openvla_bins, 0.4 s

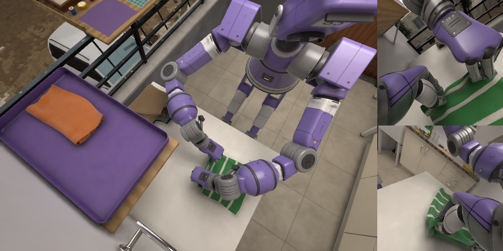R 116 132 902, 3 41 91, 87 43 -23, 0, tips 13 36 124, 22 48 125, 5 49 126, -13 47 122. L 56 229 860, 2 41 91, 87 44 -21, 0, tips 16 -36 125, 20 -52 126, 5 -50 126, -13 -47 122. Base. Camera 1739, -1 -40 -92

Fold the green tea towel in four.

141 128 109 129 127 129 0 128 128 128 128 128 128 128 128 128 128 128 128 140 128 109 128 128 129 0 128 128 128 128 128 128 128 128 128 128 128 128 128 128 128
